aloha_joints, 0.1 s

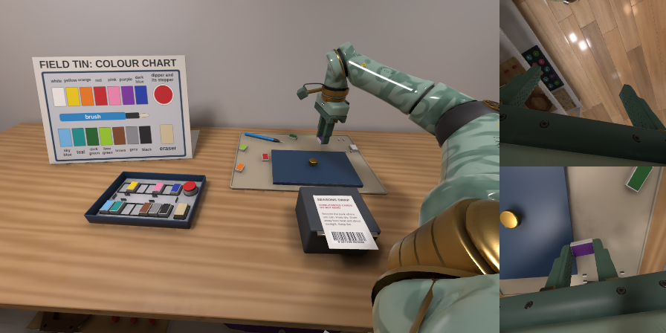R joints 120 90 -89 83 -137 126 -102, 442 -623 57, 1 -1 -100, 76 -65 2, 29. L joints 149 82 -102 144 163 -128 110, 338 308 105, -2 0 -100, 0 100 0, 110. Torso joints 146. Base. Head -46 37. Camera 220 -63 369, 55 -57 -61, -72 -69 0
[2.600, 1.431, -1.784, 2.506, 2.838, -2.233, 1.915, 1.00, 2.096, 1.574, -1.561, 1.442, -2.383, 2.195, -1.778, 0.26, 0.146, 0.000, 0.000, 0.000, -0.807, 0.654]

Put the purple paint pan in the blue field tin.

[2.600, 1.432, -1.784, 2.506, 2.838, -2.233, 1.914, 1.00, 2.076, 1.521, -1.534, 1.556, -2.360, 2.220, -1.600, 0.00, 0.146, 0.000, 0.000, 0.000, -0.807, 0.654]
